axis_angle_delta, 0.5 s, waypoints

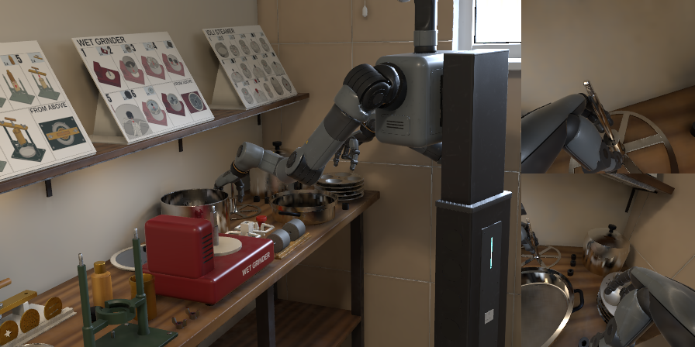R 463 -131 953, 6 33 -94, 96 -28 -4, 46, tips 16 4 124, 27 89 125, 6 44 75, -13 40 67. L 720 175 853, 17 -31 -94, -88 -48 0, 42, tips 17 -17 124, 26 -77 125, 6 -76 125, -15 -76 121. Base. Camera -1095 1672 1473, 72 -65 -22, -68 -74 -4

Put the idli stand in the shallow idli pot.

right position: 0.0 0.0 0.0; gripper: 4.6; thumb: 0.0 0.0 0.0; index: 0.0 0.0 0.0; middle: 0.0 0.0 0.0; ring: 0.0 0.0 0.0
left position: 0.2 -0.4 -0.6; rotation: 0.34 -0.91 0.24 0.2; gripper: 2.5; thumb: 0.0 -0.8 0.0; index: -0.1 1.1 0.0; middle: 0.0 0.9 0.0; ring: 0.0 0.9 0.0
base: 0.0 0.0 0.0
